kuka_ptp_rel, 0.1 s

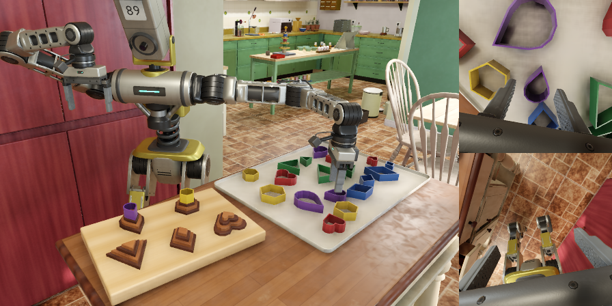R joints 127 36 -90 112 -54 98 -102, 325 -106 252, 0 0 -100, 0 -100 0, 110. L joints 119 90 -115 70 90 -94 -105, 331 636 64, 0 -2 -100, -100 -10 0, 58. Torso joints 401. Base. Camera 1271 460 546, -91 -13 -40, -15 99 1

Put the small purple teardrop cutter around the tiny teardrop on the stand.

L: PTP_REL {A1 -0.32, A2 -0.06, A3 -0.14, A4 -0.74, A5 -0.05, A6 0.36, A7 -0.64}
